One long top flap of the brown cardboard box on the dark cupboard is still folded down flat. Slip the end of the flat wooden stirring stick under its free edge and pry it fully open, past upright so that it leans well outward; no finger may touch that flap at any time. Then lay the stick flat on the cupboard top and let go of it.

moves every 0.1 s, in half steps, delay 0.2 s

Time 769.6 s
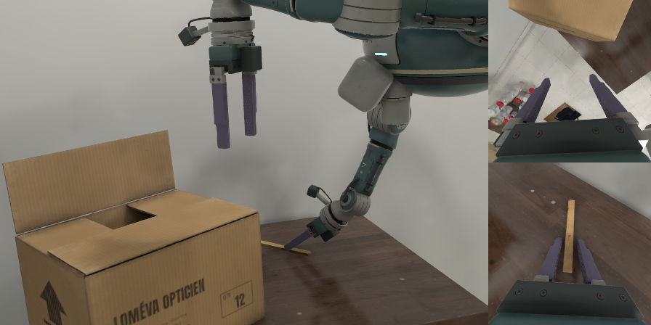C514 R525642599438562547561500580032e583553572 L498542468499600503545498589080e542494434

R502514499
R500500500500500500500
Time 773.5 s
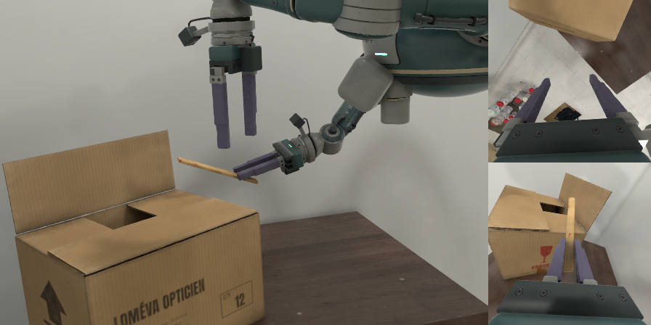C514 R493579557407523473468478592017e582530601 L498542468499600503545498589080e542494434

R459464442523466511500
R458468445523466511500
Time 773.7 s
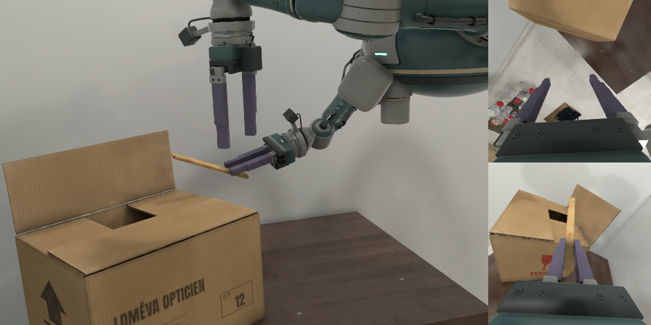C514 R488574549410521461456468584017e578529602 L498542468499600503545498589080e542494434

R459472449525466510500
R458476454527468509500
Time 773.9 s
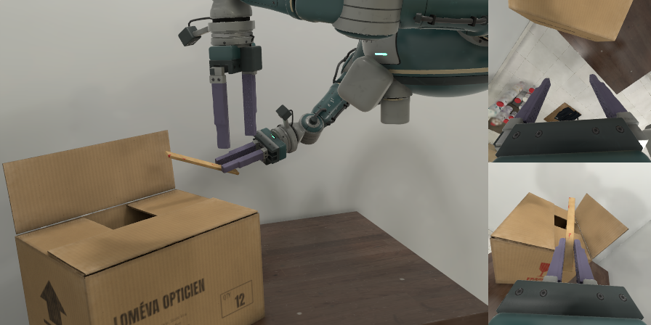C514 R484570544415521453448460576017e573529602 L498542468499600502545498589080e542494434

R460478459529470508500
R460482464530472507500
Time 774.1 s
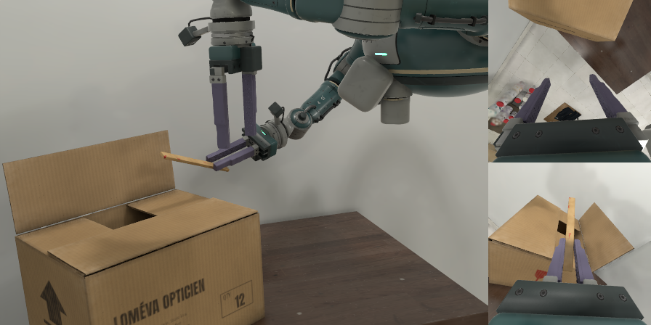C514 R480568539420522445442452566017e568529602 L498542468499600502545498589080e542494434

R461486470533474508500e461508484
R460488477535478508500
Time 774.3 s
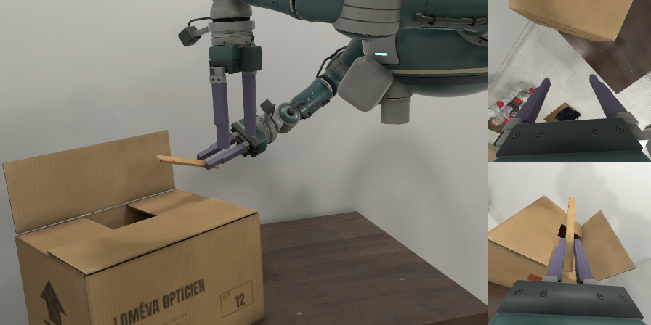C514 R476566535425526440437445555017e564528601 L498542468499600502545498589080e542494434

R463490483537480507500
R462492494538484506500
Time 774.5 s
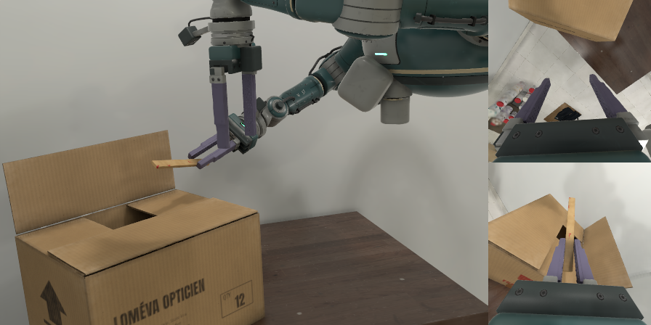C514 R472565532429531437435437543017e559528600 L498542468499600502545498589080e542494434

R462494501538484506500
R463496507538486506500
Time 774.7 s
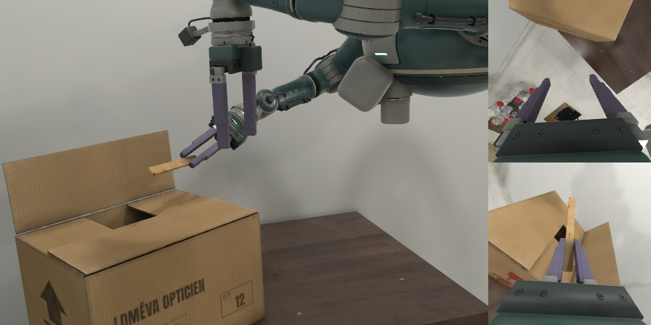C514 R468564531432537436434431530017e556530598 L498542468499600502545498589080e542494434

R463496511541488507500
R465496515541490507500
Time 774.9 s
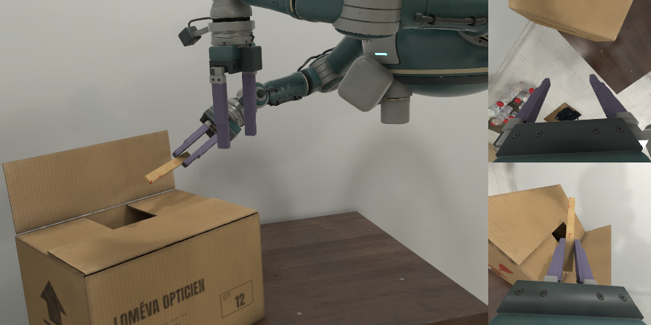C514 R465563531435544438434427517017e552529596 L498542468499600502545498589080e542494434

R465494519541490507500
R466494521540490505500
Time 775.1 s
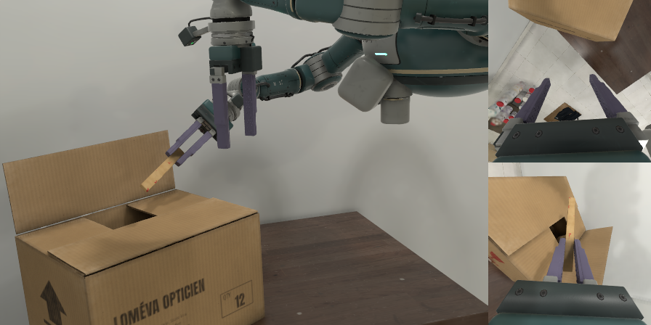C514 R461563532436551442435424504017e548528595 L498542468499600502545498589080e542494434

R465494524542490504500
R464494526541490502500
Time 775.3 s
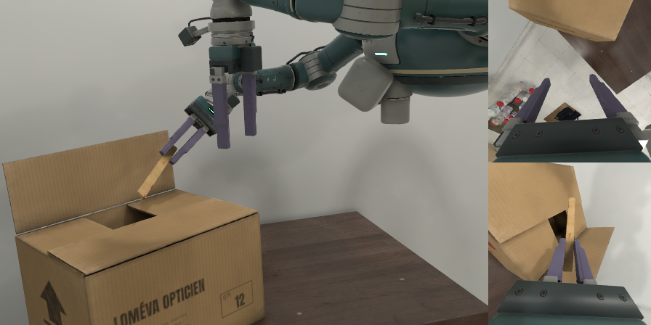C514 R458562534437557447437423492017e545527594 L498542468499600502545498589080e542494434

R465494528539490499500
R468492527535490499500
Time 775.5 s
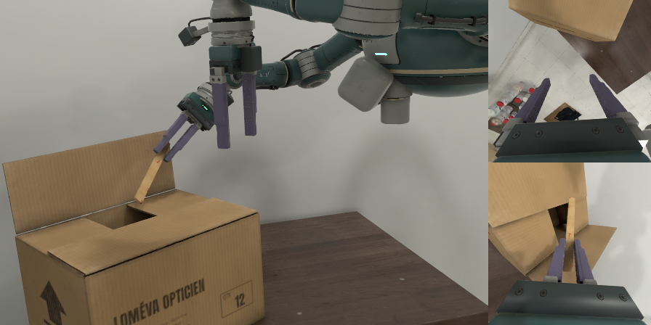C514 R454562536438563453438424479017e541526592 L498542468499600502545498589080e542494434

R476494519526492498500
R484496512517496498500
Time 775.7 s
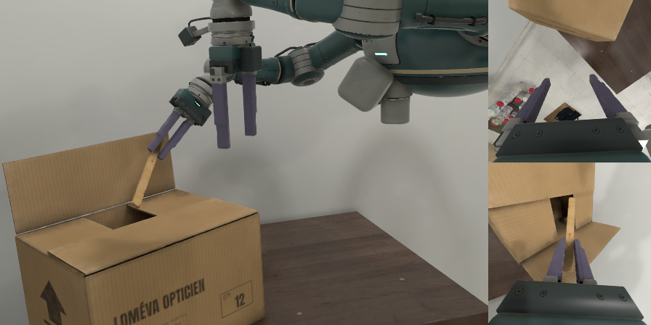C514 R451561539440569460439428467017e537524589 L498542468499600502545498589080e542494434

R492498506
hold
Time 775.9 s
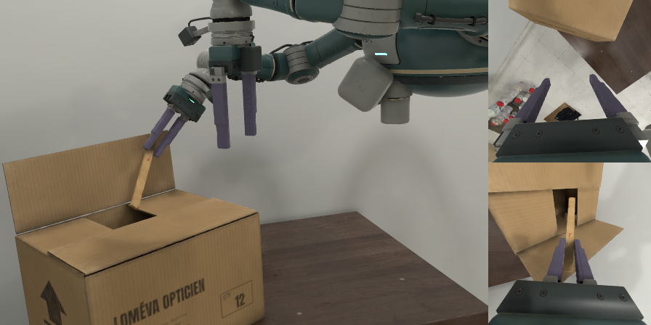C514 R449561541442573464439431460017e534523587 L498542468499600502545498589080e542494434

hold
R500500500500500500500
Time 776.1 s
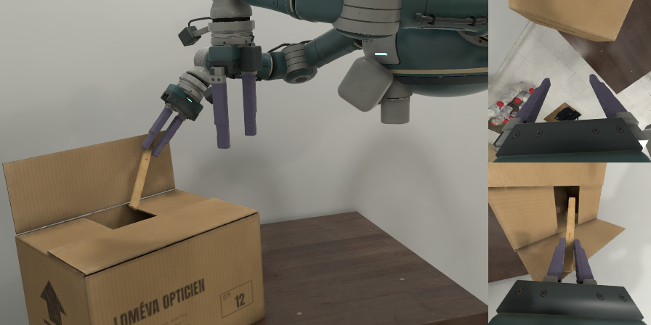C514 R448560541442574466439433458017e533522586 L498542468499600503545498589080e542494434

hold
R501504497
R501512493
R504524485501500502500
R505538478
